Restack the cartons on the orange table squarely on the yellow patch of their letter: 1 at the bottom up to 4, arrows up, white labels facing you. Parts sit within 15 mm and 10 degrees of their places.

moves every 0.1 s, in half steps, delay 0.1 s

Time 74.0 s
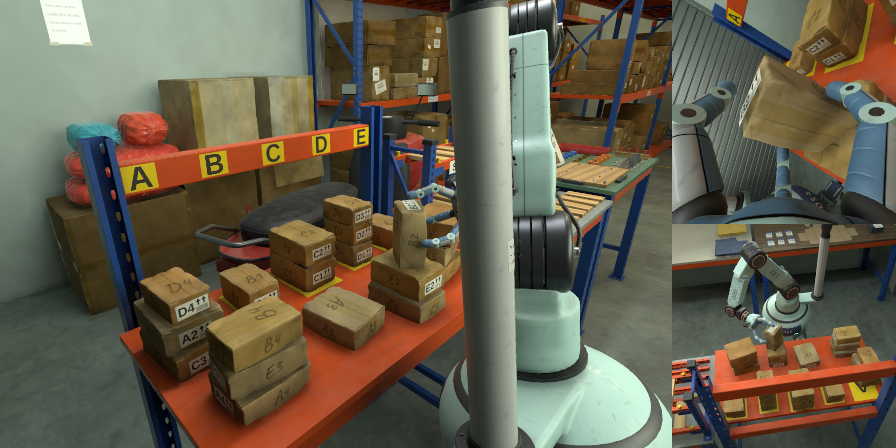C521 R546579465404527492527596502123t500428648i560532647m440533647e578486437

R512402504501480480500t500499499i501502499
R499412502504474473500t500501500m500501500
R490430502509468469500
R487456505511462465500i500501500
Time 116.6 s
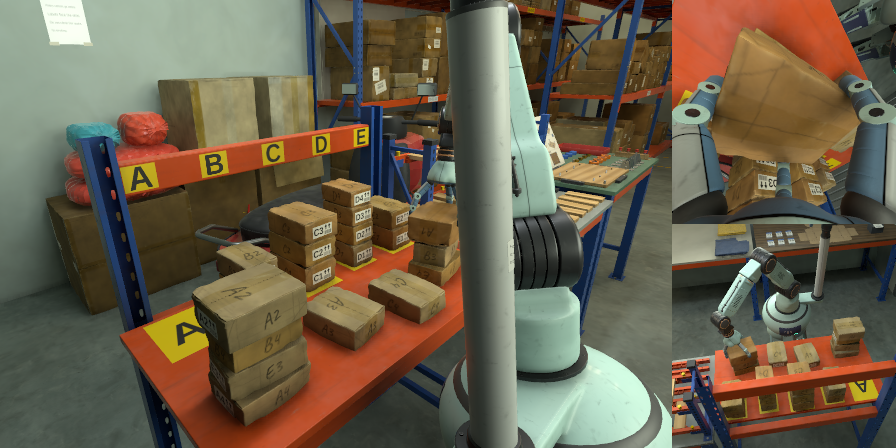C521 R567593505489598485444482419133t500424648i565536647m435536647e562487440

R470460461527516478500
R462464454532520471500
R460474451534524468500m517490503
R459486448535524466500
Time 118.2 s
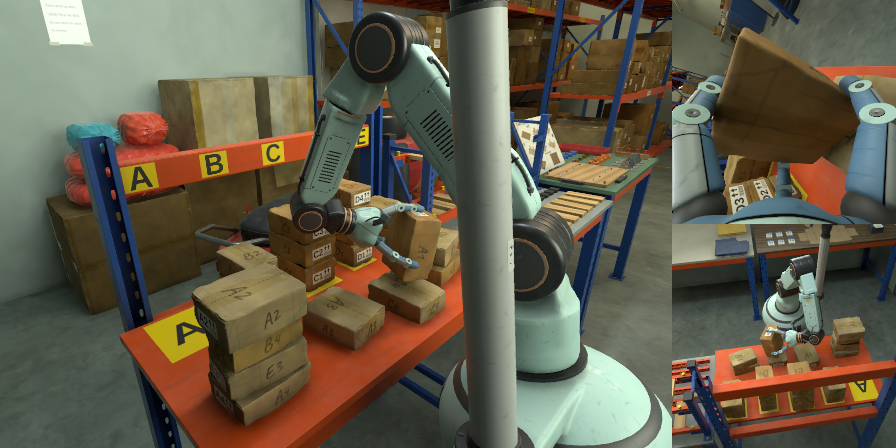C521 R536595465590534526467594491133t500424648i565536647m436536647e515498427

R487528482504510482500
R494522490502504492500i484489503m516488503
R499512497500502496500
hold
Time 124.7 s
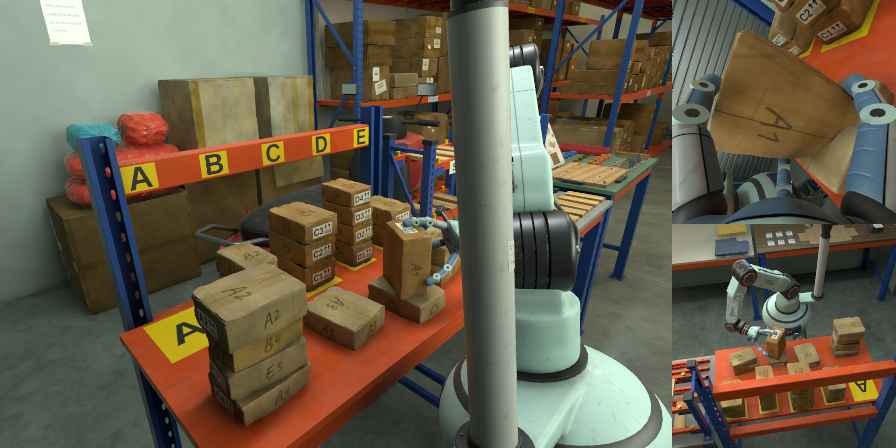C521 R543602465405524478523597506140t500422646i567538647m431540646e582505459

Ri500501500
Rt500504502i493496502m509495502
Rt500509503i486491504m516491504
Rt500514504i480488504m521489505
Rm519490504
Rt500514503i482491503
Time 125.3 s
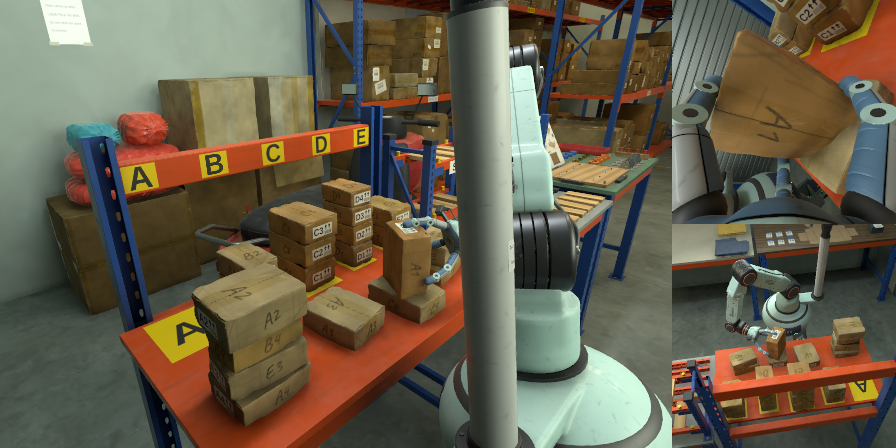C521 R543602465405524478523597506134t500424648i564536647m434537647e583505459

Rm517491504
R499498502
R497486501499498497500
R491472500500496496500
R475454496502490492500i483489503m517488504
R454438493504480487500
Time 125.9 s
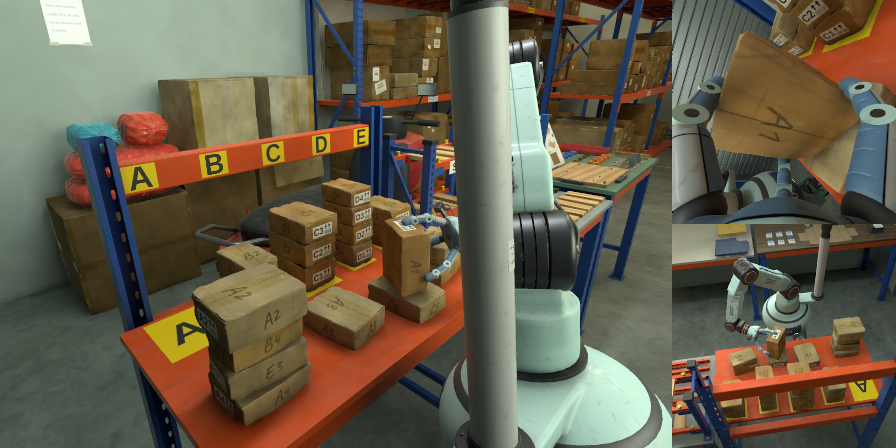C521 R541598465407526476525597506134t500425648i564538647m434539647e578499454

R429430489509468478500
R411428487512460472500
R396430484517454470500
R389432485520450470500
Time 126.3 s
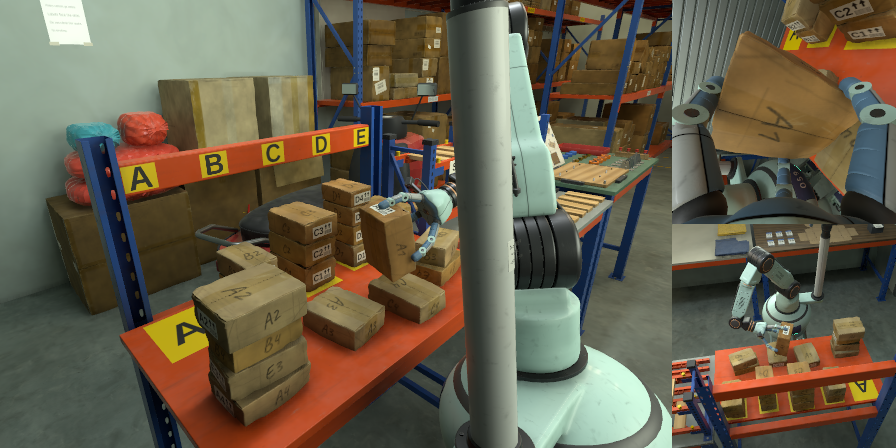C521 R525583461422545456539589522134t500425648i564537647m434538647e560485436

R385432483523450471500
R388436482526450475500
R385440481529450478500
R380450481530448479500t500509502i482489503m519491504
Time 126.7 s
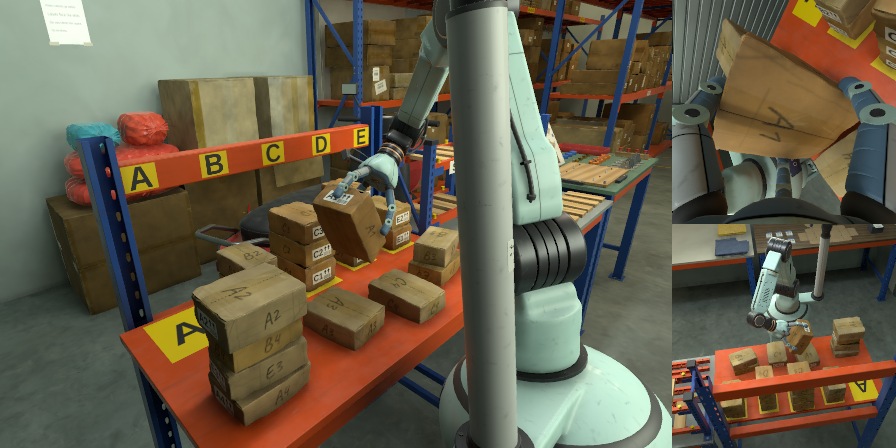C521 R501570456455569443543573554130t500429649i564535647m434536648e549480422

R379468478534448481500t500507501i481490503
R377486477536448486500
R377506474538446492500i480492503m519493503
R377520474541444494500
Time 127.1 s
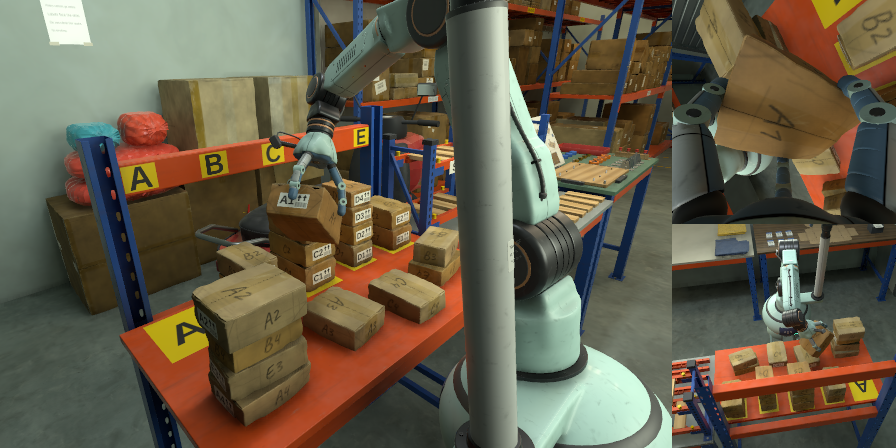C521 R476565451488587452522549584130t500428649i564535647m435536648e536483421

R376526472541444498500
R376528472541446503500
R382530473541446507500t501507501i479493503
R384534473539446511500t501507501m519494503
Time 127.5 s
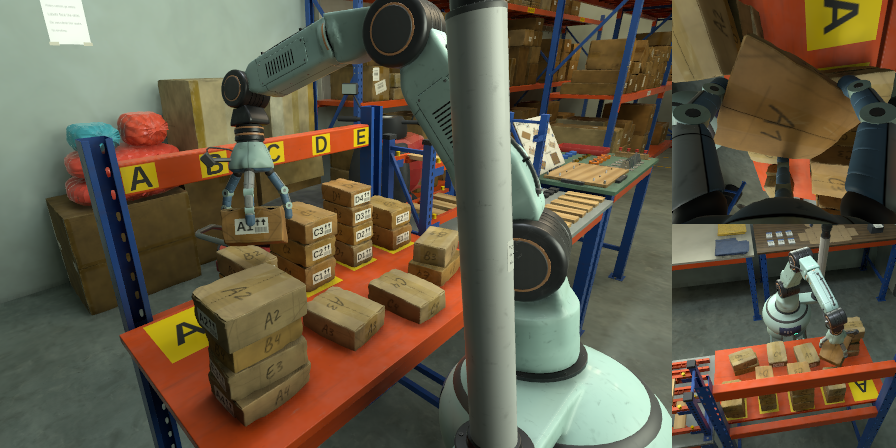C521 R449571446504598481484519597130t500429649i564535647m435536648e519491418

R394546474535450515500t501507501
R406560478530454515500t501507501
R423578484524462514500t501507501
R439598488520470514500t501507501i479494503
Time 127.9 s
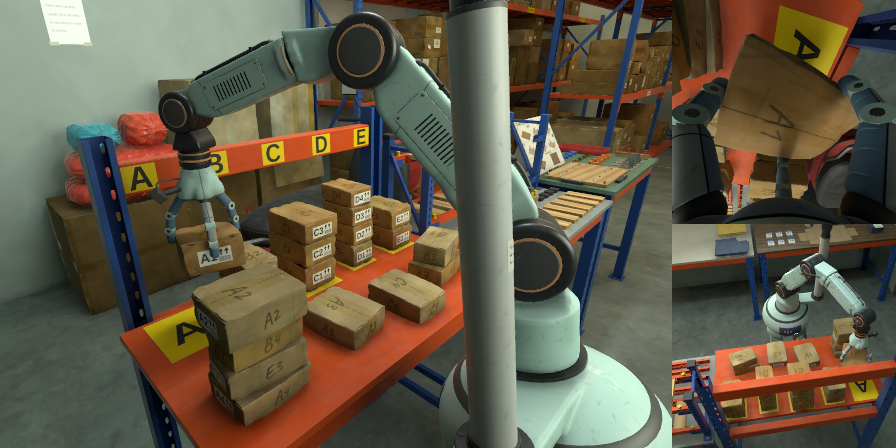C521 R426582441497600507449492586130t500428648i564535647m435536648e507499413

R453612490516476512500t501507501
R463616493513480511500t501507501i478494503m519495503
R473612496507484508500t501507501
R483602498505490507500t501507502
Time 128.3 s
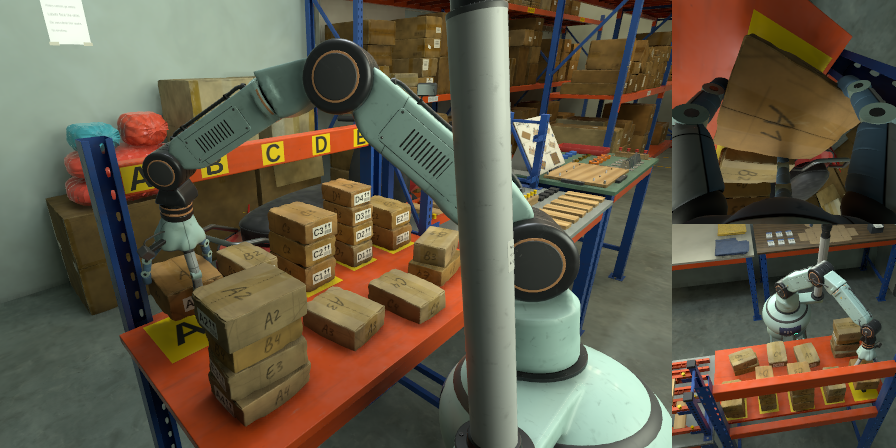C521 R415606439487598516436479574130t500429648i564535647m435536648e498508412

R493580501503494504500t501507502i479494503m520495504
R501556503501498503500t501506501
R505534503t501506501i478494503
R506520501t501506501i479493503
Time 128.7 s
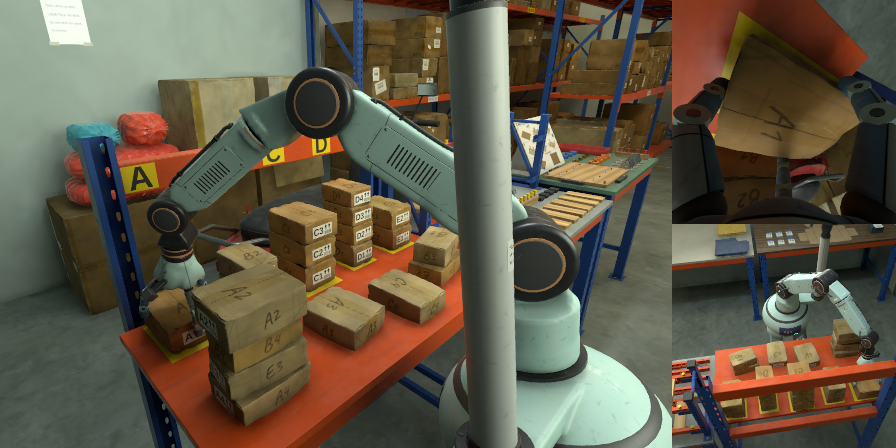C521 R413621439483597517434476571131t500428648i563537647m435537648e494513413

R504514500501500498500t501506501i480493503
Rt501506501i479492503
Rt501506502i478491504
Rt501506502m521493504
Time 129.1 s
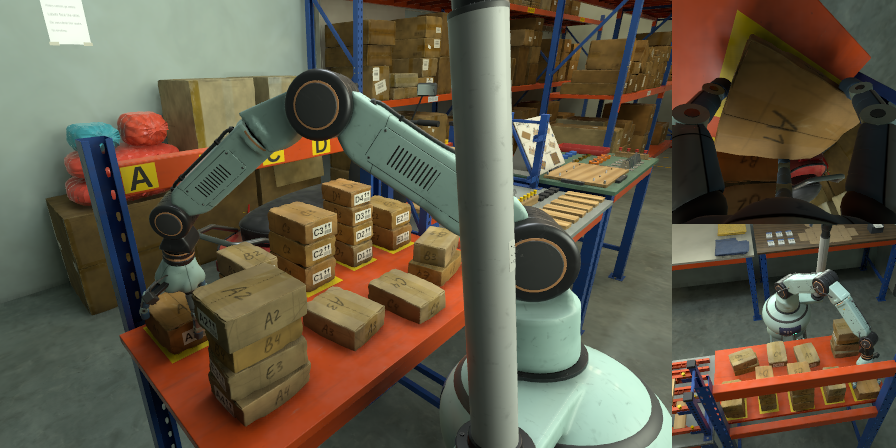C521 R413621439483597518434475571131t500429649i563538647m434538648e494513412

R504514502t501504501i483493503m516494503
Rt500501500i494498502m505498502
R504510502t500499499i501501500m499500500
R504496502t500497500i503502500m498502501
R504476502t500495500i504502500m497502499
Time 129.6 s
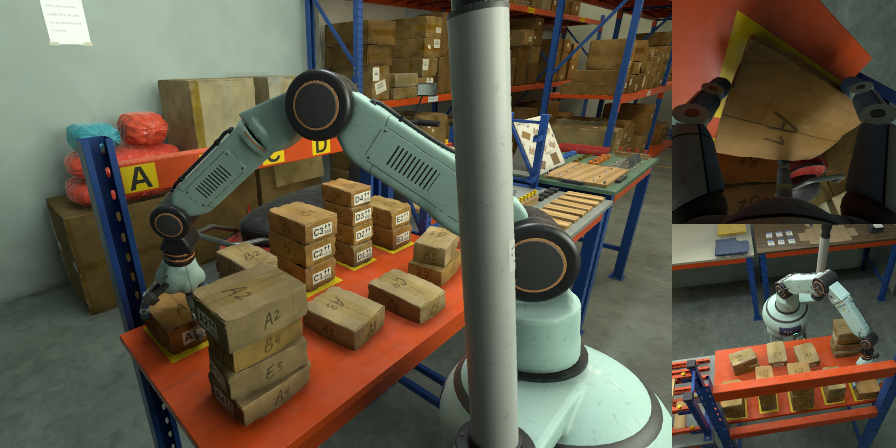C521 R413621439483597518434475571136t500427648i566539647m431539647e494513412

R507444499498504499500t500484495i514508494m487508492
R513420493498510499500t500484494i512506494m489506493
R521404481499520497500t500488494i508504495m493504496
R530394470497530496500
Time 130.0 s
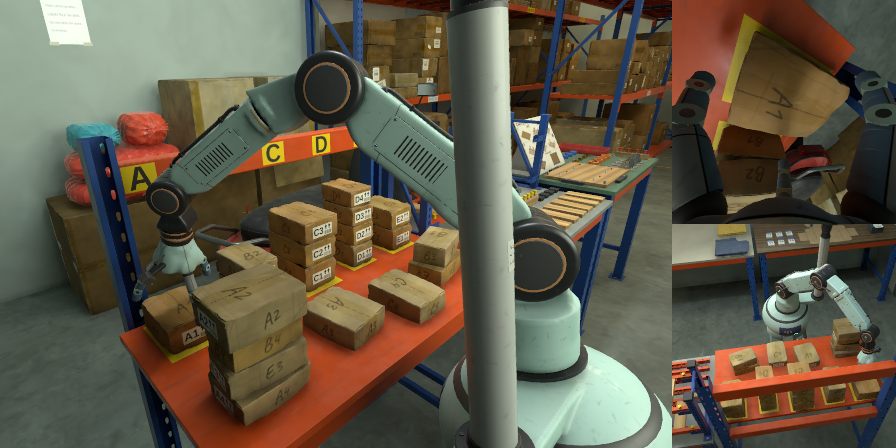C521 R415605437485597518440476576142t500410643i578545642m421546641e500505410

R540392460494540495500
R551396452491550496500
R556406445491556496500
R561414441491562496500
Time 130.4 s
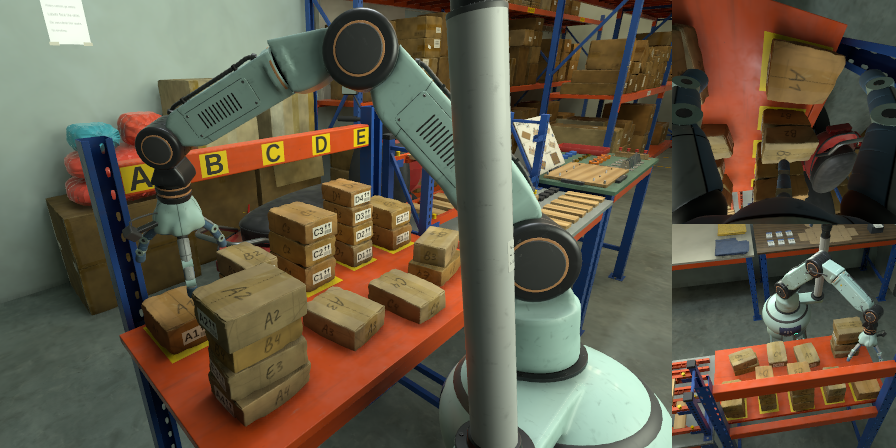C521 R426583427493598517469482594142t500409641i579546641m421546641e511493405

R569434434488568496500
R577456426487574498500
R584476421487582500500
R588494417486586502500
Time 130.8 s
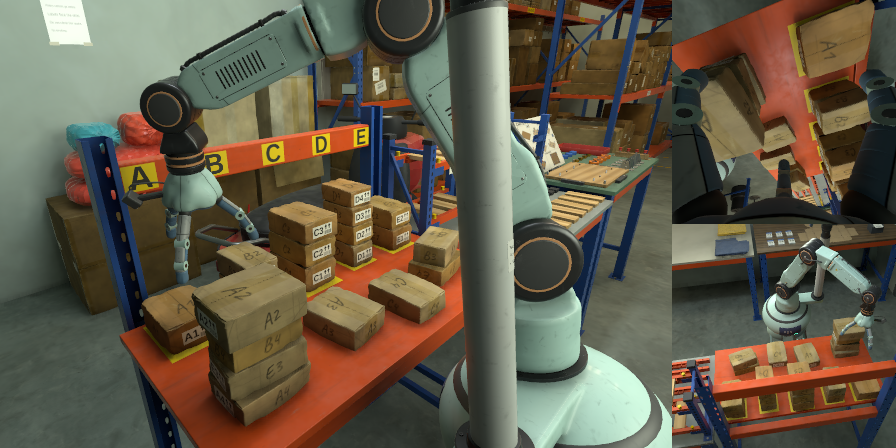C521 R443572411501600509524491597142t500409641i579546641m421546641e524483401

R583502423487580503500
R570504435489570504500
R550504453492550503500
R533502470495530502500
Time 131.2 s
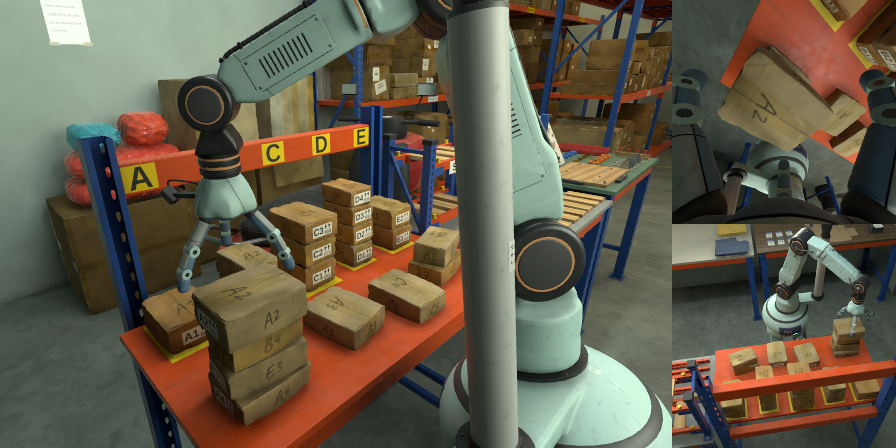C521 R458573397500600502568499573142t500409641i579546641m421546641e538477399

R516502486497514501500
R504502496498504499500
hold
hold
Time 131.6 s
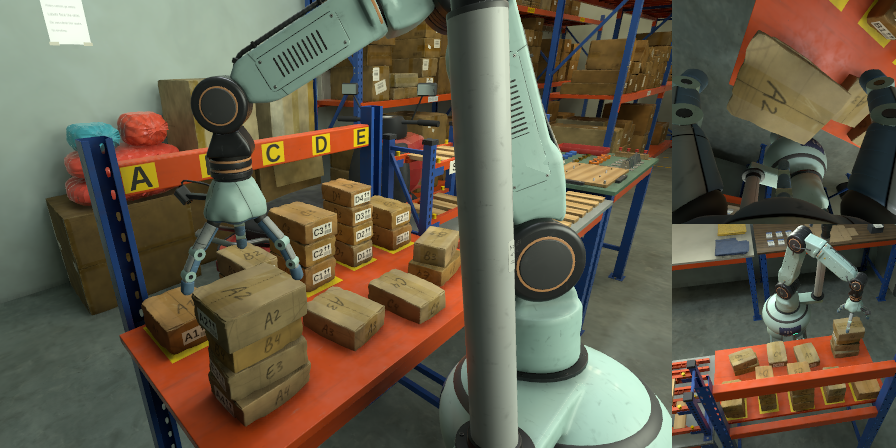C521 R460573395500600500573500568142t500409641i579546641m421546641e540477399

R503510499500502500500t500508505i497498503m506497504
R504524497
R502540496500502500500i496498503m506497504
R501548498t500503501i494497503m506497502
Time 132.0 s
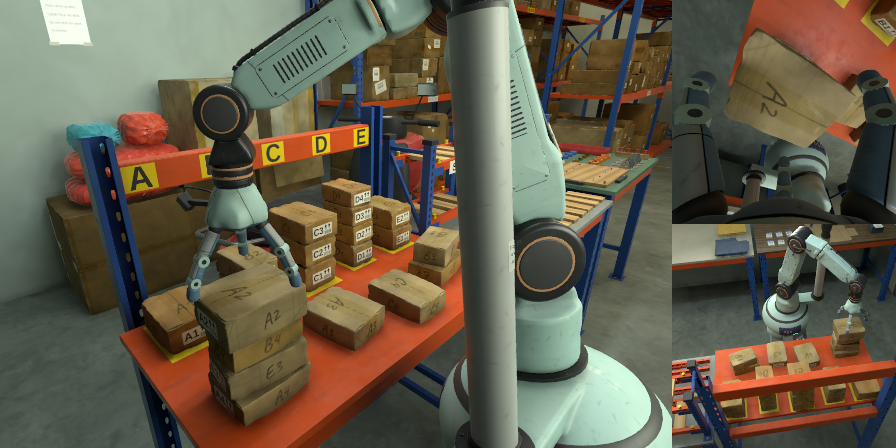C521 R461578394500600500574500567142t500416646i576544644m426543645e538477399

R500542500i494497503m506496502
R500528500t500502500i495497502m504497501
R500514500t500496498m505497500
Rt500496498i495497501
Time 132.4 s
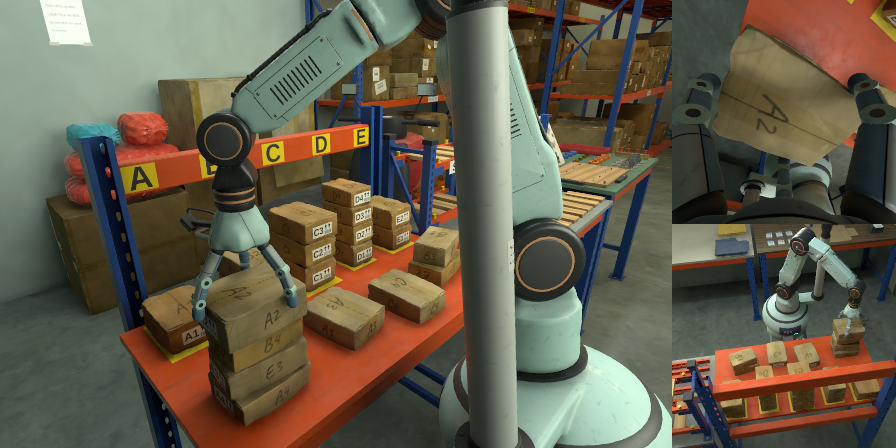C521 R461584394500600500574500567142t500417646i570541646m433539647e535478399

Ri499499501m504498500
Rt500506502i498499501m501499500
Rt500510504i493496503m506496502
Rt500512504i487493504m511494503
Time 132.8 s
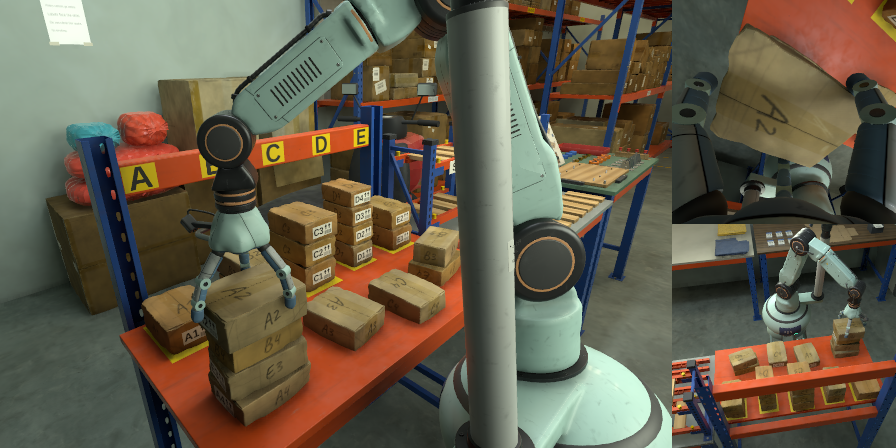C521 R461584394500600500574500567140t500420647i569540647m435537647e535478399

Rt500510503i486492504m513493503
hold
hold
R496494504500496500500
R489486513500488500500
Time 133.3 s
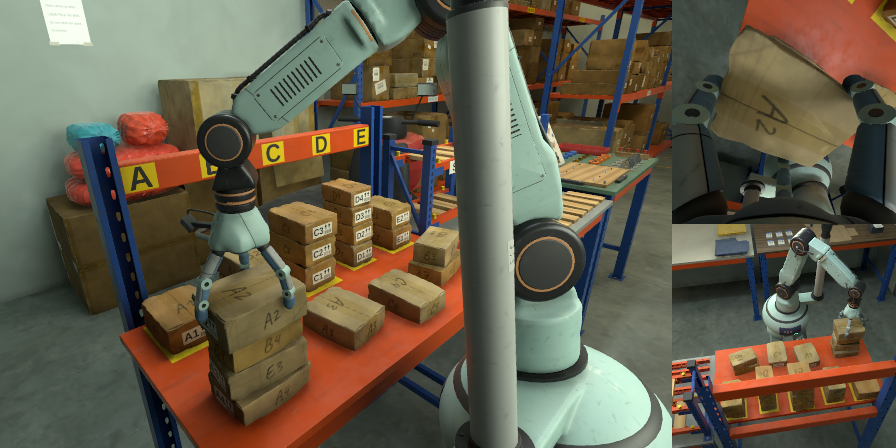C521 R460584395500600500573500568136t500422647i567539647m436536647e535478399

R473480527500474500500
R454478544500458500500
R436482562500440500500
R422490575500426500500
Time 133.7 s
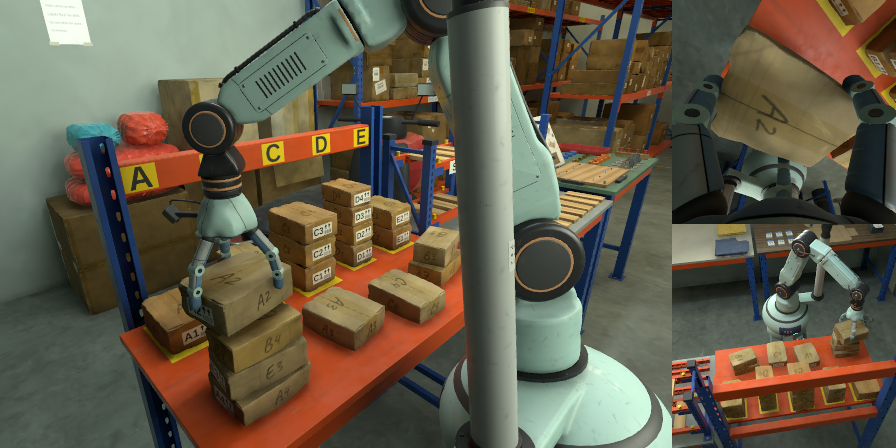C521 R451580404500600500549500587136t500422647i567539647m436536647e529481401

R416500583500418500500
R416510583502418501500
R417524582502420501500
R421538579502422501500
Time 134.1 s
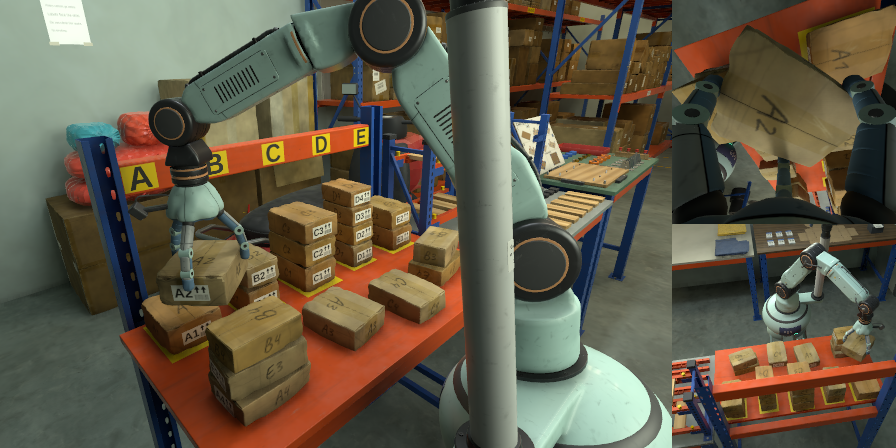C521 R432582421501600500489500599136t500422647i567539647m436536647e512492407

R426554573501426503500
R430566568501432503500
R444568555501444503500
R457566541502456501500
